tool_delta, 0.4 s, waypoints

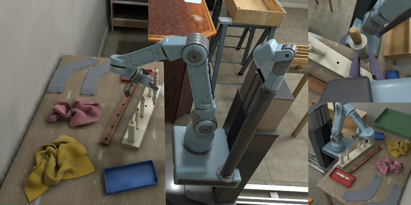R 56 782 900, 79 61 0, 38 -49 -78, 19. Camera 1758, 5 70 71, 100 -8 0

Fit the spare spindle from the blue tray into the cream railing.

R489432509478506571491
